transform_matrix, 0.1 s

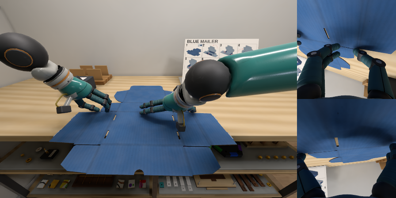R 520 -75 7, 64 12 -76, -9 99 9, 126, tips 0 -102 126, 12 100 130, -12 101 130. L 516 183 25, 39 -32 -86, 13 95 -29, 32, tips 0 25 146, 12 -24 146, -12 -24 146. Base. Head 0 30. Camera 199 0 246, 87 0 -50, 0 -100 0
right matrix: -0.767 -0.086 0.635 0.520 -0.008 0.992 0.124 -0.075 -0.641 0.089 -0.762 0.007; gripper: 0.126; thumb: 0.000 -0.102 0.126; index: 0.012 0.100 0.130; middle: -0.012 0.101 0.130
left matrix: -0.910 0.135 0.392 0.516 0.001 0.947 -0.321 0.183 -0.415 -0.292 -0.862 0.025; gripper: 0.032; thumb: 0.000 0.025 0.146; index: 0.012 -0.024 0.146; middle: -0.012 -0.024 0.146
base: 0.000 0.000 0.000
head: -0.002 0.519

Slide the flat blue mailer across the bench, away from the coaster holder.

right matrix: -0.769 -0.081 0.634 0.519 -0.001 0.992 0.126 -0.076 -0.639 0.096 -0.763 0.007; thumb: 0.000 -0.101 0.126; index: 0.012 0.103 0.128; middle: -0.012 0.102 0.129
left matrix: -0.916 0.128 0.381 0.514 -0.001 0.947 -0.322 0.184 -0.402 -0.295 -0.867 0.022; gripper: 0.034; thumb: 0.000 0.027 0.147; index: 0.012 -0.024 0.147; middle: -0.012 -0.024 0.147
